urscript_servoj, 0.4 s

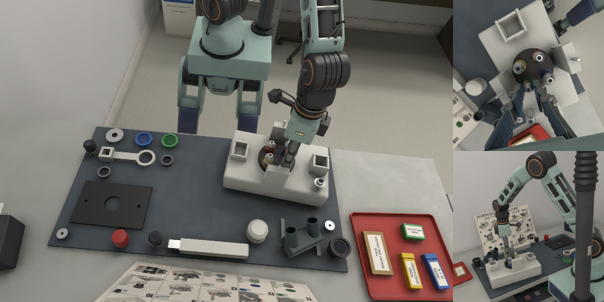R joints -51 25 -28 108 15 50 122, 435 215 143, 0 0 -100, -96 29 0, 23. Torso joints 356. Base. Camera 862 57 767, -56 -1 -83, -9 99 5
servoj([-0.8838, 0.4420, -0.4855, 1.8899, 0.2649, 0.8681, 2.1362])
rq_move(212)
set_torso([0.356])
set_base([0.000, 0.000, 0.0000])

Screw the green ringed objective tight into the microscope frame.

servoj([-0.8832, 0.4406, -0.4827, 1.8914, 0.2639, 0.8671, 2.1301])
rq_move(185)
